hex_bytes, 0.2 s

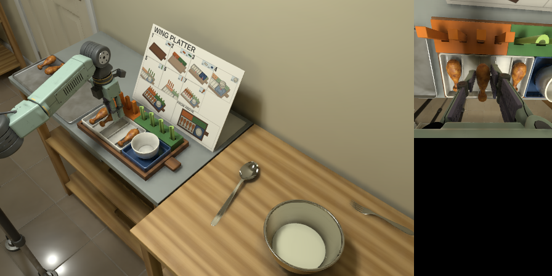R -326 956 1004, 5 100 1, 77 -4 -63, 30. Base. Camera 1035, 0 74 68, 100 0 0

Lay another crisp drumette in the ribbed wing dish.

7EF86881A8657DA851C4C800800800
